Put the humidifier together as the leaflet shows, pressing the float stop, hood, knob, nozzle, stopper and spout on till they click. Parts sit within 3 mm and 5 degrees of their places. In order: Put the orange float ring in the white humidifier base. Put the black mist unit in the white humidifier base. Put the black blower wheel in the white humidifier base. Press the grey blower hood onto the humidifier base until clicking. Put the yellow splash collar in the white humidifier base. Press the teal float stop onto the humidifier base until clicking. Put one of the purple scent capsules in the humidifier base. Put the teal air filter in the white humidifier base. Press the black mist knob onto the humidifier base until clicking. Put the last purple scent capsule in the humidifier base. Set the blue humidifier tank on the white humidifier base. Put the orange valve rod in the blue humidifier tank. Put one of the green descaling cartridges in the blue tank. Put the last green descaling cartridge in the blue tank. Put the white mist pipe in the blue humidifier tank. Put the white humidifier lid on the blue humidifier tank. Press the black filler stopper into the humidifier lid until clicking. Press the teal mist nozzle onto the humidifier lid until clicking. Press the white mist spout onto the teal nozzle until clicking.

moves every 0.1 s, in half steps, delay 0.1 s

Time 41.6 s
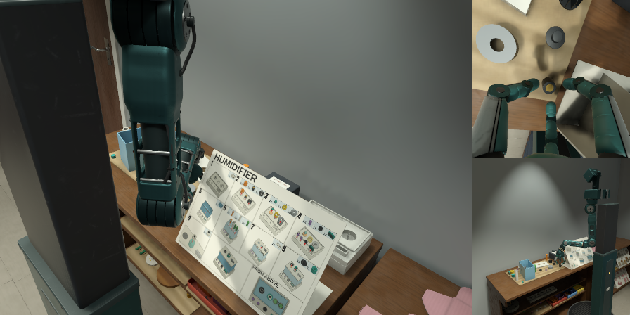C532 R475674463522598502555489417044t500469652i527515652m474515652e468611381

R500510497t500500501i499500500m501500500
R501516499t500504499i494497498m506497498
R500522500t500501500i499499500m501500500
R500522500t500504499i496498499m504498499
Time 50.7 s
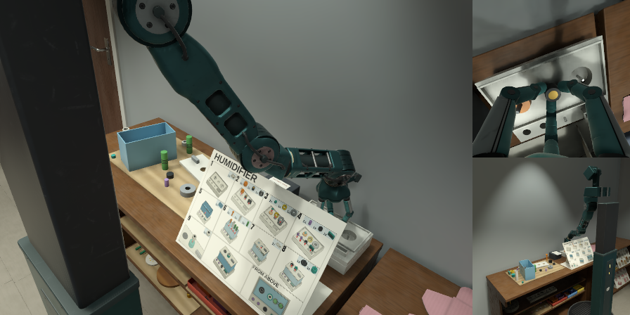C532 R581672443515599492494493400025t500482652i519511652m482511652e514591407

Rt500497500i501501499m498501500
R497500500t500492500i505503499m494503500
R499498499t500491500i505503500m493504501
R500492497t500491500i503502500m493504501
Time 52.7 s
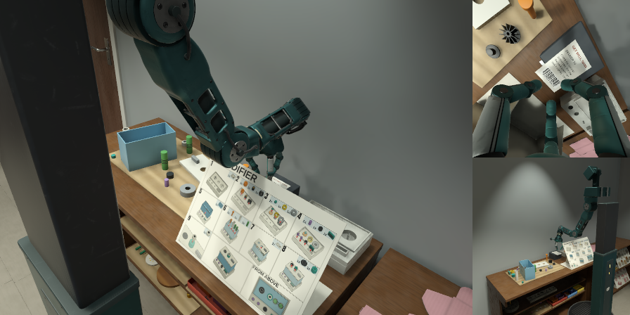C532 R526654476503600503596498471038t500473652i524514653m476514652e497595420

R413524554501442501500
R419522551500442500500
R425518548501444499500
R431518543501446499500
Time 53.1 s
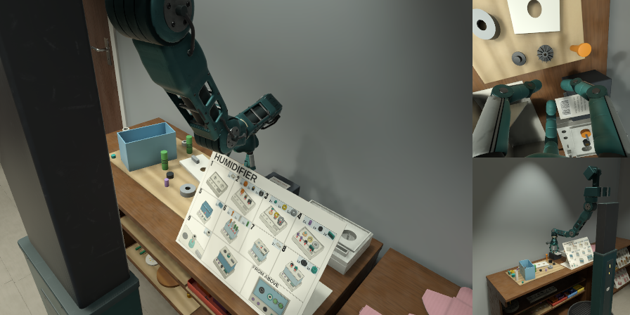C532 R508658487502600504599498514038t500473652i524514653m476514652e492592430

R442514535500450500500
R457510527500458500500
R470506517500470500500
R481504509500482500500
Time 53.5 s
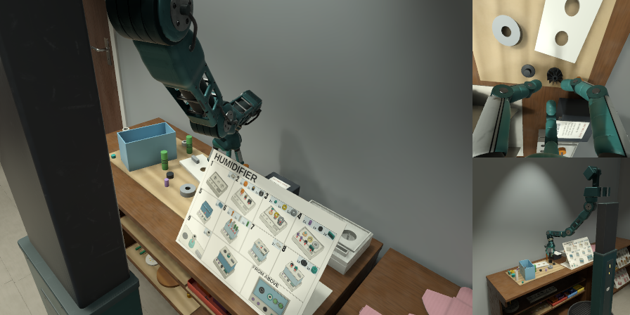C532 R498661493501600504590497544038t500473652i524514653m476514652e489588438

R493500504500492500500
hold
hold
R500500500500498500500
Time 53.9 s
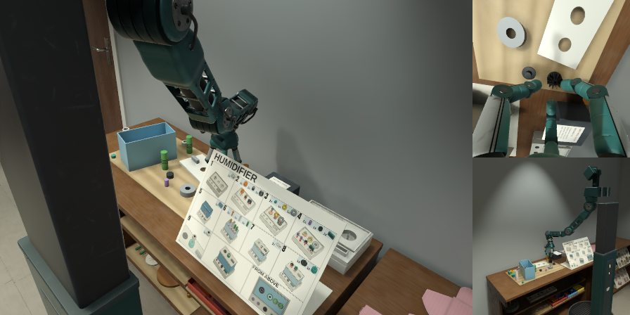C532 R497661493501600504588497547038t500473652i524514653m476514652e488587439

R494502503501492499500
R487502507501484499500
R481504509501474499500
R478504512500464497500
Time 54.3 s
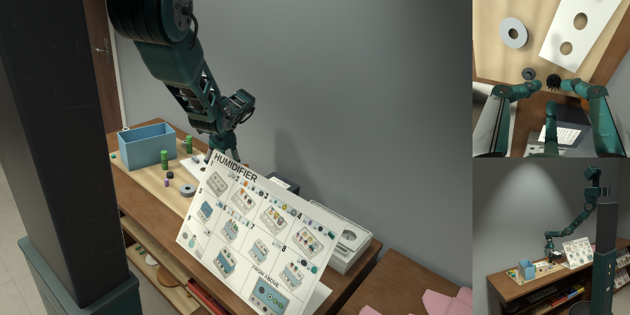C532 R495662495501600506582496557038t500473652i524514653m476514652e487586441

R477506511500454497500
R478504512501448499500
R483504508500444497500
R488502505502442496500
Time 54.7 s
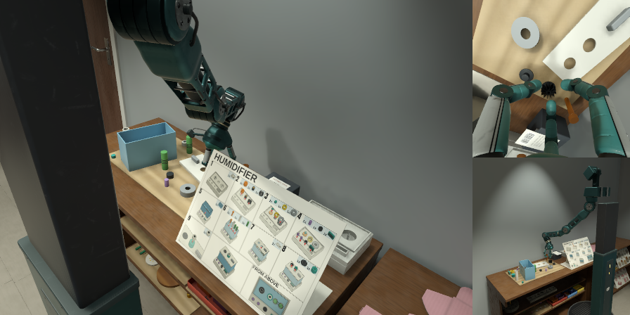C532 R490663497501600506555494583038t500473652i524514653m476514652e484581448

R494500503502442496500
R500500500499442496500
R506500500497444494500
R508500500497444494500
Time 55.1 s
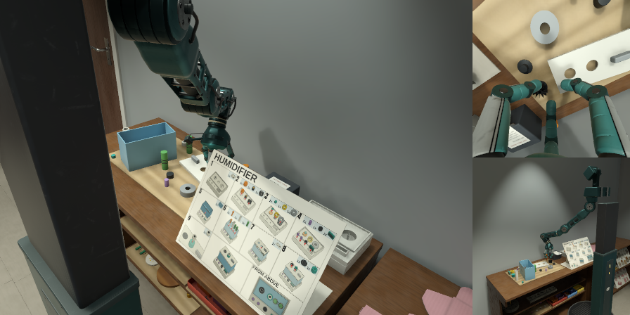C532 R490663497501600507515493599038t500473652i524514653m476514652e481579451

R513502499496444496500
R516502496497442497500
R520502495497442497500
R523504492497444497500
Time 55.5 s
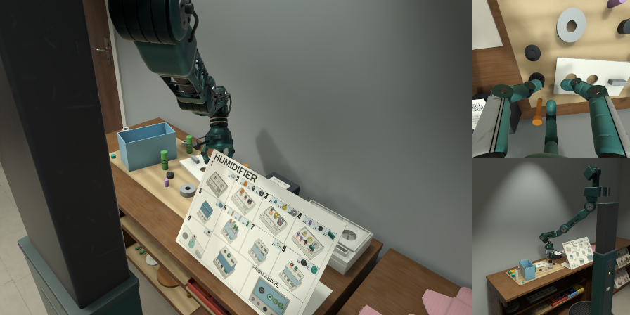C532 R494663496501600505473496596038t500473652i524514653m476514652e478580450

R527504494496444498500
R527508491496444498500
R527508491496444498500
R526506492496448498500
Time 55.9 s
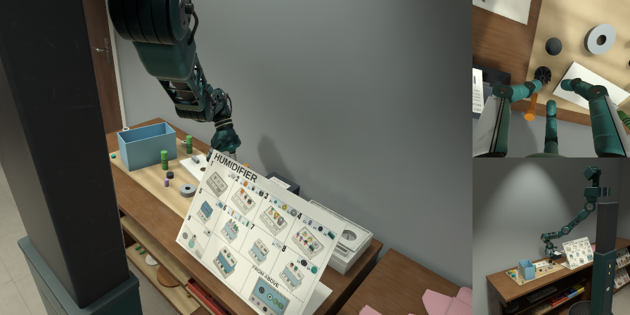C532 R499665495500600502436498577038t500473652i524514653m476514652e478584446

R523504495496458498500
R517504495497468500500
R509502497500482500500
hold
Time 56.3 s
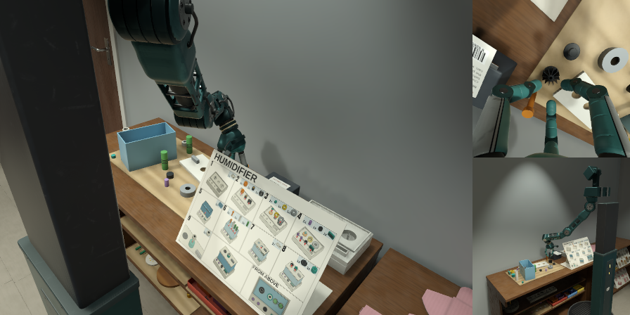C532 R503665494500600500419500559038t500473652i524514653m476514652e478587443

hold
hold
R500504500
R500518500e500516500
R500532500e500534500
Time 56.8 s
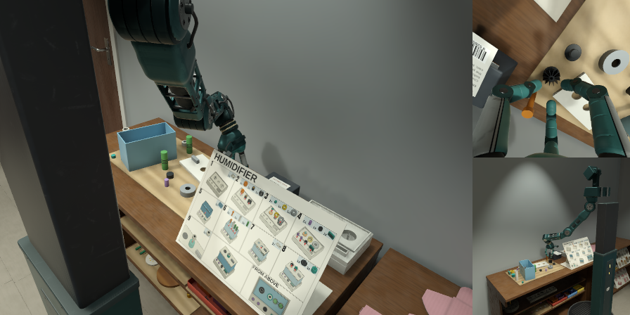C532 R503666494500600500419500559038t500473652i524514653m476514652e478588443

R500542500e500542500
R501538501e500542500
R501528501e500532500
hold
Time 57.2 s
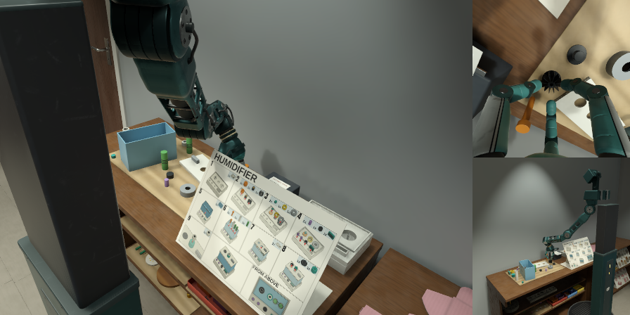C532 R503675494500600500419500559038t500473652i524514653m476514652e478597443

hold
hold
R499500499
hold
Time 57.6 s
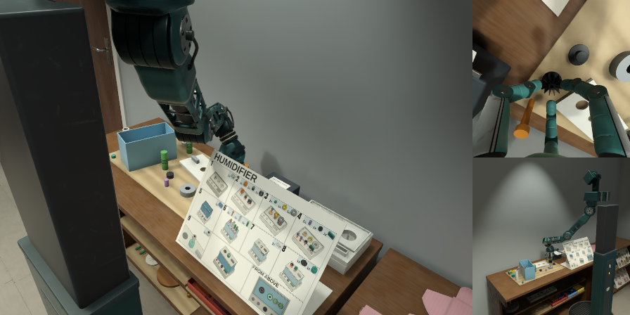C532 R503675494500600500419500559038t500473652i524514653m476514652e478597442

Rt500495500i504502500m496502500
R499502499t500492500i507504500m493504500
R497506497
R497510497
R499512499
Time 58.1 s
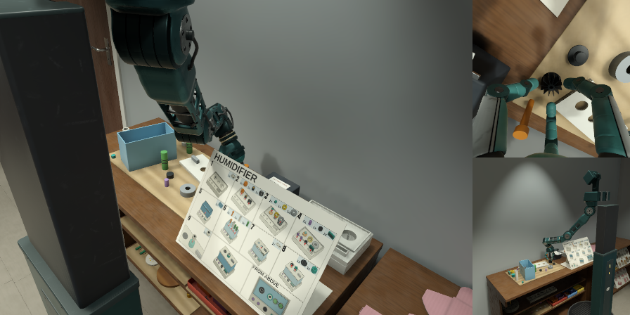C532 R503676493500600500419500559052t500465652i530517653m470517652e478597442

R500516500
R500518500
R501514501
R500508500
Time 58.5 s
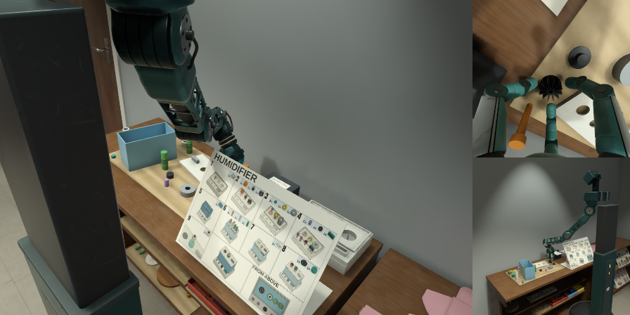C532 R503679493500600500419500559054t500465652i530518653m469518652e478595444

R500504500
hold
hold
Ri499499500m501500500
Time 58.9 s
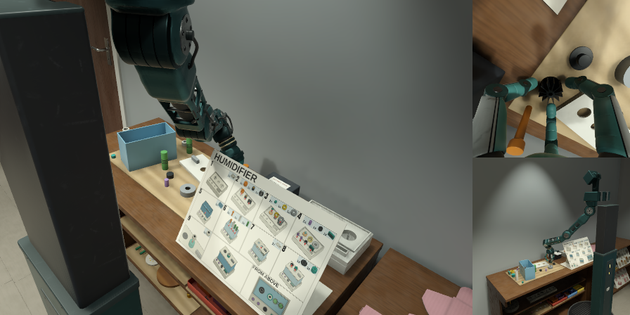C532 R503680493500600500419500559054t500465652i530518653m470518652e478595445

Rt500504501i495497500m504498500
hold
Rt500505500i495497500m504498500
Rt500506500i495497500m504498500
Rt500506500i495497500m504498500
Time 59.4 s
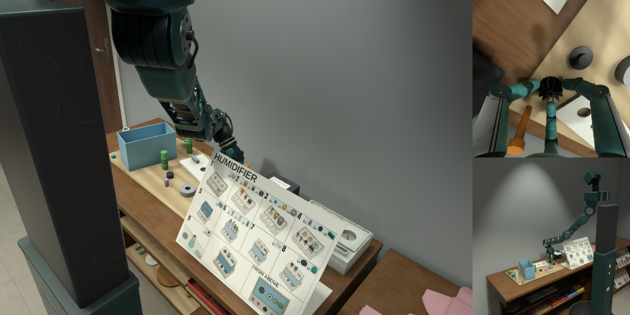C532 R503680493500600500419500559041t500471653i524514653m474515652e478595445

Rt500505500i495497500m504498500
Rt500504498i495497497m505497498
Rt500509496i488493494m512493495
Rt500515493i481489490m519489491
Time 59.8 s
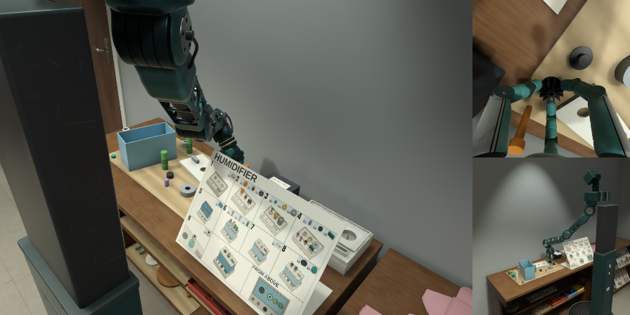C532 R503680493500600500419500559037t500473652i522513652m475514652e478595445

Rt500515494m519489491
Ri481489491
Rm519489491
hold
Ri482490491
hold
R501484501
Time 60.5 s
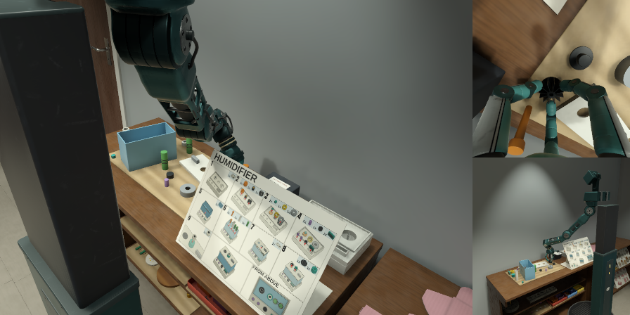C532 R503680493500600500419500559036t500474652i522512652m476514652e478595445

R501464501
R506440495
R515420486
R531412477501500499500
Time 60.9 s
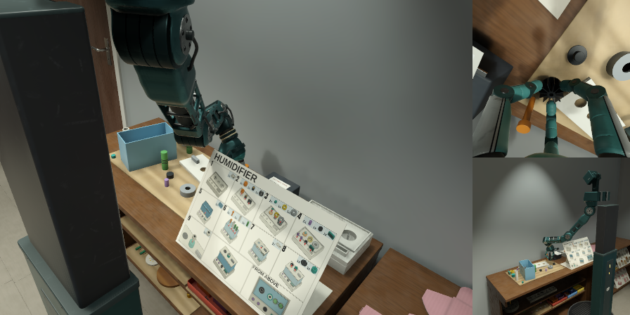C532 R504668493500600500419500559036t500474652i522512652m476514652e478600439

R549418465
R564430454506500497500
R574442447509498495500
R580454442503498497500
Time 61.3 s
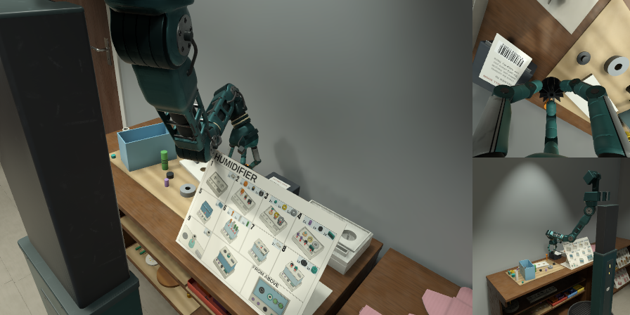C532 R517652484502600505419499558036t500474652i522512652m476514652e481605429

R584462441494498503500
R587470441491500503500
R590476441493500501500
R591484440496498501500
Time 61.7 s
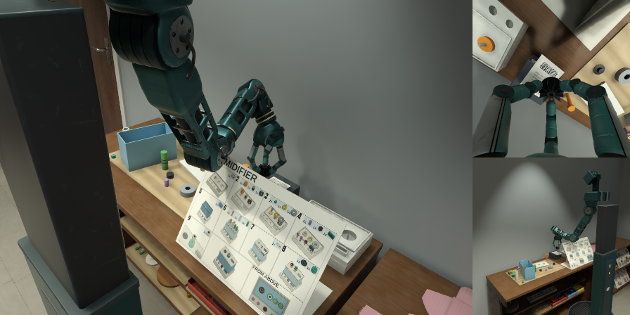C532 R538645469500600501418500558036t500474652i522512652m476514652e489605425

R590488438
R589494437
R589498437499498499500i481491491m520489490
R590504438i481491491
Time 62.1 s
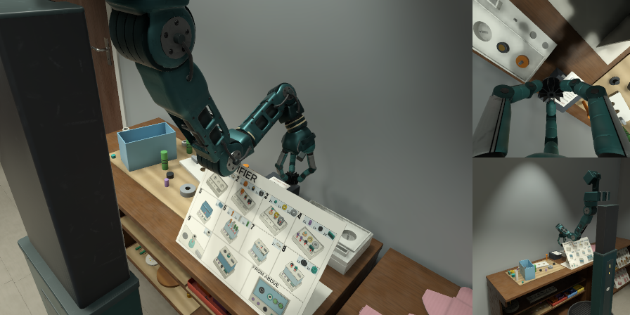C532 R555644457499600500418499557036t500474652i522512652m476514652e497605421

R590510438i481491491
R588516439i481491491
R586522439499498499500i481491491
R586528442i481491491
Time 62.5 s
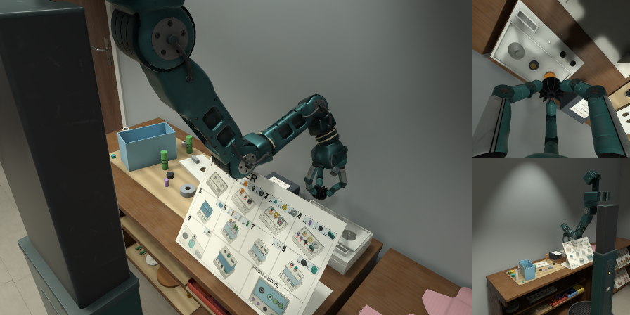C532 R574647444499600500417500556036t500474652i522512652m476514652e507602416

R583538442i481491491
R573552449501498499500i481491491
R560566458i481491491
R539568475i481491491
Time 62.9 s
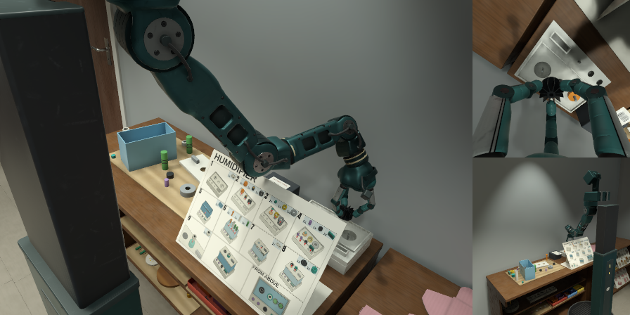C532 R589658433499600500416499555036t500474652i522512652m476514652e516597413

R516558491i481491491
R503536500i481491491
R499518501i481491491
Ri481491491
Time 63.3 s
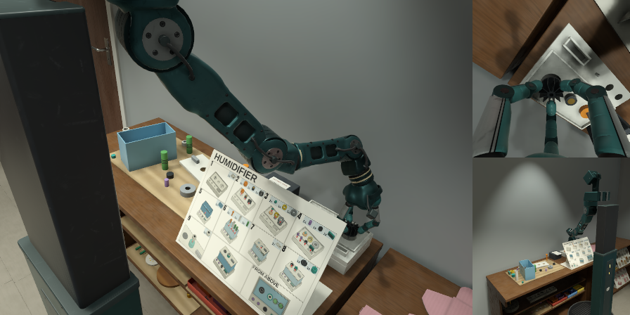C532 R592667431499600500416500555036t500474652i522512652m476514652e519595413

Ri481491491
Ri481492491
Ri481492491
Ri481492491
Ri481492491
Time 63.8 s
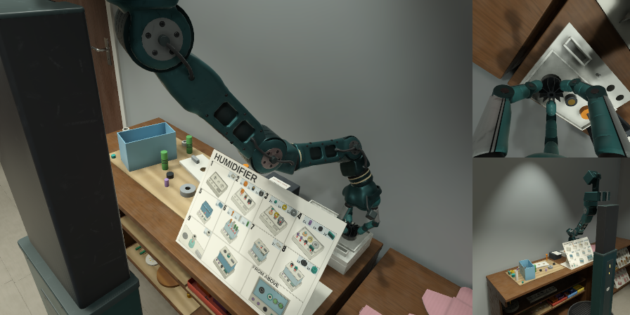C532 R592667431500600500416500555036t500474652i522512652m476514652e519595413

Ri481492491
R500504500i481492491
R503508500i481492491
R503510500i481492491
R501512499i481492491
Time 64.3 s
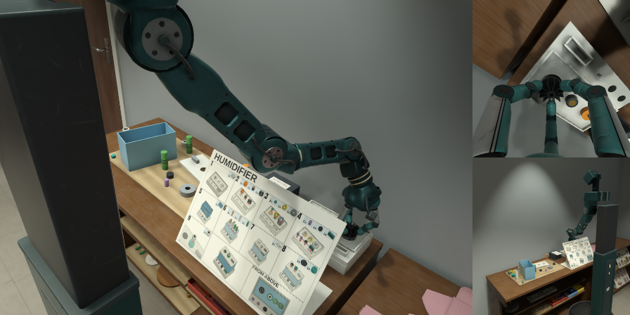C532 R592668431500600500416500555036t500474652i522513652m476514652e520595414

R500512500i481492491
R500510500i481492491
R500510500i481492491
R500512500i481492491
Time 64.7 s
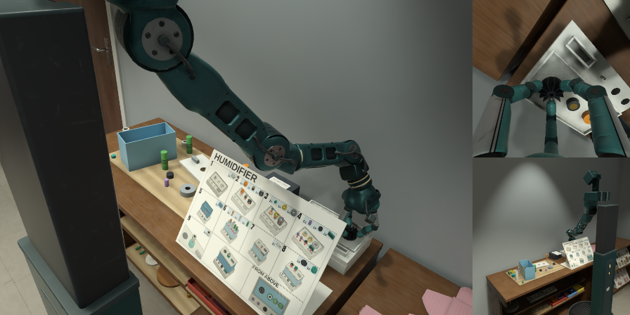C532 R592671431500600500416500555036t500474652i522513652m476514652e520594414

R500512500i481492491
R500510500i481492491
R500506500i481492491
Ri481492491
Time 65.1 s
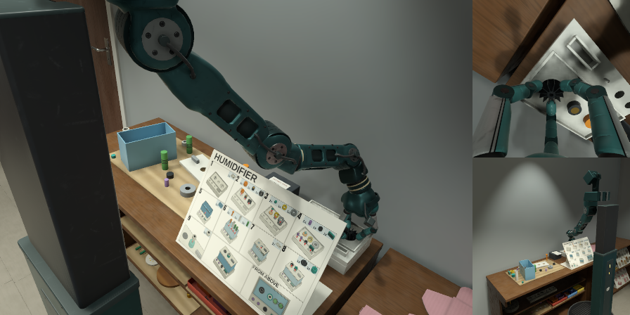C532 R592673431500600500416500555036t500474652i522513652m476514652e521593414

R500502500i481492491
Ri481492491
Rt500513495i482493492m519489491
Rt500506498i491496497m509495497
R500500500t500499500i500500501m500500501
Ri501500500m499500500
Rt500499500i501501500m499501500
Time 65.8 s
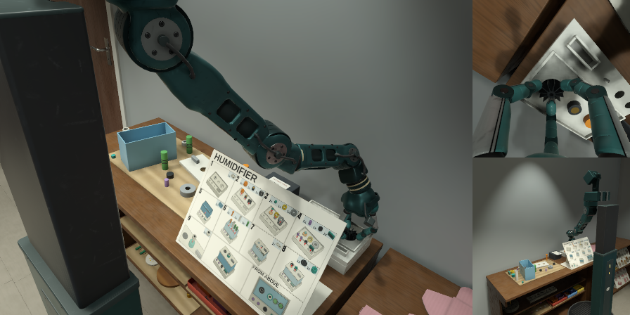C532 R592673431500600500416500555039t500472652i523513653m474515653e521593414

Rt500498499i502501499m498501499
Rt500497500i503502500m497502500
R499500501t500495500i507504500m495503500
R498496504i507504500m494503500
R500482506t500497500
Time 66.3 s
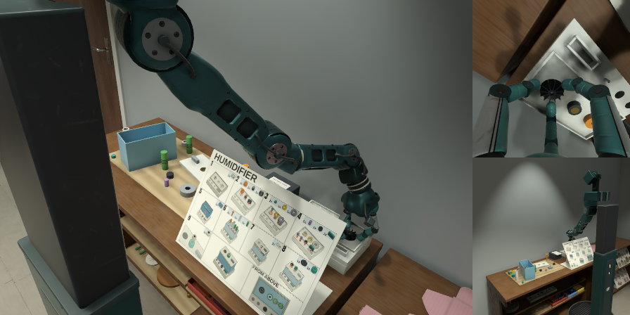C532 R592673431500600500416500555048t500468652i528516652m471517652e521593414

R500464506i501501500m499500500
R487448518500504500500m502499500
R469438537500510500500
R451446559500514500500
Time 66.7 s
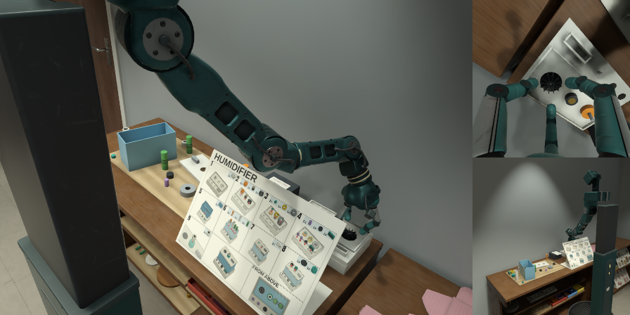C532 R590664435500600500418500557053t500466652i530518652m469518652e517596415

R434464575499516501500
R425480584499516501500
R423490582499516501500
R419494578499516501500
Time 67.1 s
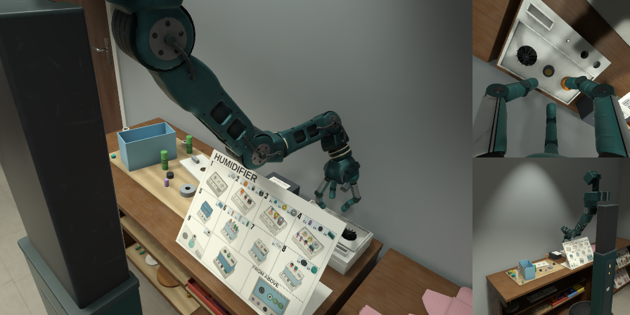C532 R576657451501600500425501566052t500466652i530517652m470517652e509598423

R417496575499514501500
R417498572501510501500
R414500572
R413500568
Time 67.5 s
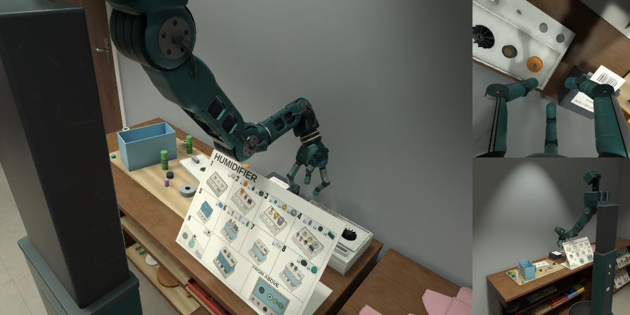C532 R558656467501600500431501572052t500466652i530517652m470517652e502598430

R410500565499498501500
R406500560500494500500
R403500557501492501500
R402500550501488501500
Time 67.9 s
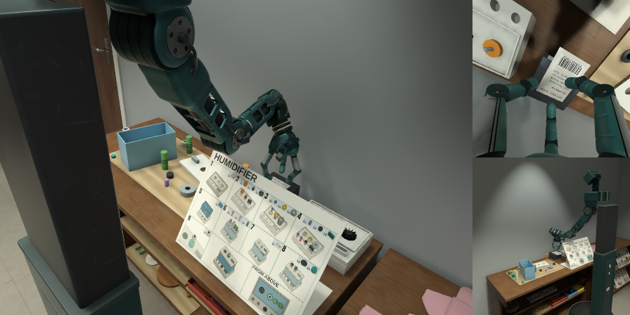C532 R538656480501600499429501570052t500466652i530517652m470517652e492598436

R401498549500484500500
R397502542500482500500
R394504533500478503500
R393506523500474503500
